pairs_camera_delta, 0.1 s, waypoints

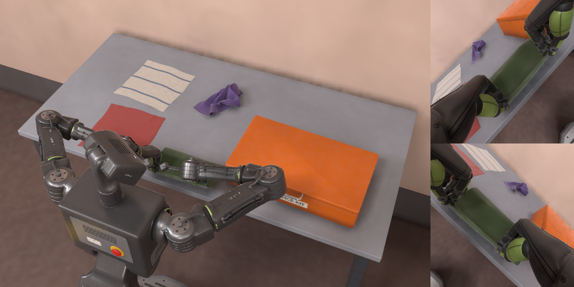R -79 145 1901, -1 67 75, 21 -73 65, 0, tips 12 39 125, 17 52 126, 4 52 125, -13 47 122, -28 49 110. L -237 102 1955, 8 71 70, -66 56 -49, 0, tips 14 -40 125, 19 -52 126, 4 -52 125, -12 -47 121, -28 -49 109. Base. Camera 1562, -2 -67 -74

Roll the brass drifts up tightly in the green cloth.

R: position x=-2 y=+6 z=+1 thumb thumb_x=+6 thumb_y=+29 thumb_z=-13 index index_x=+2 index_y=-18 index_z=-7 middle middle_x=+1 middle_y=-6 middle_z=-3 ring ring_x=+0 ring_y=+1 ring_z=+0 little little_x=+0 little_y=+0 little_z=+0 | L: position x=-2 y=+5 z=-1 rotation rx=+0.0 ry=+0.0 rz=+0.1 grip=+1 thumb thumb_x=+4 thumb_y=-29 thumb_z=-13 index index_x=+0 index_y=+18 index_z=-7 middle middle_x=+1 middle_y=+7 middle_z=-3 ring ring_x=+0 ring_y=+0 ring_z=+0 little little_x=+0 little_y=-1 little_z=+0 | base forward=+0 left=+0 turn_left=+0.0
